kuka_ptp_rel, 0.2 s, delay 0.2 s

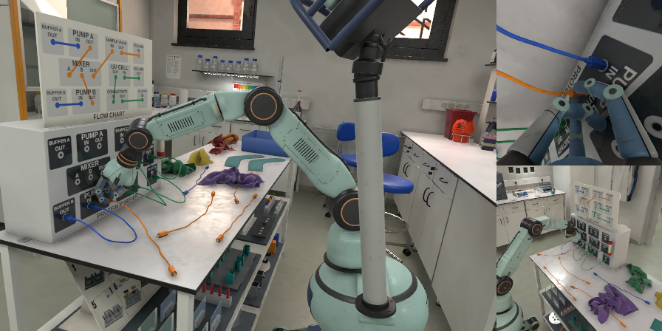R joints -16 30 73 -21 39 32, 673 151 69, 51 -3 -86, 86 -5 51, 19, tips 0 28 102, 11 -7 140, -12 -2 141. Torso joints 145. Base. Camera 10 928 455, 27 -93 -25, -95 -29 8

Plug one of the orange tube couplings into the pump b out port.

PTP_REL {A1 0.02, A2 0.07, A3 -0.10, A4 0.05, A5 0.03, A6 -0.06}
GRIP(31.0)
SET_thumb({thumb_x 0.0, thumb_y 0.1, thumb_z 1.0})
SET_index({index_x 19.2, index_y 4.6, index_z 4.0})
SET_middle({middle_x -19.5, middle_y 6.5, middle_z 4.5})
